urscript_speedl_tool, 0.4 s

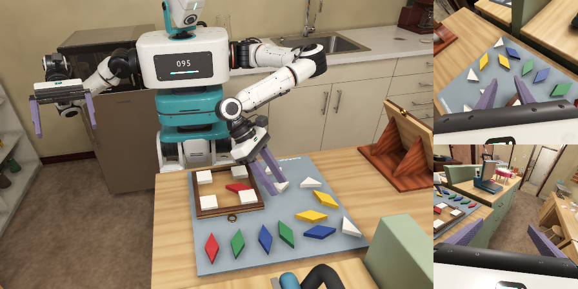R -444 399 691, 35 44 -83, -89 -11 -44, 128. L 141 572 609, 51 81 -31, -53 1 -85, 48. Base. Camera 669, -3 57 82, 100 6 0

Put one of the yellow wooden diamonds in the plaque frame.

speedl(in_tool([0.000, 0.000, 0.000, 0.00, 0.00, 0.00]), a=5) # right
rq_move(0) # right
speedl(in_tool([0.147, -0.007, 0.137, 0.06, 0.06, -0.10]), a=5) # left
rq_move(160) # left
set_base([0.000, 0.000, 0.000])
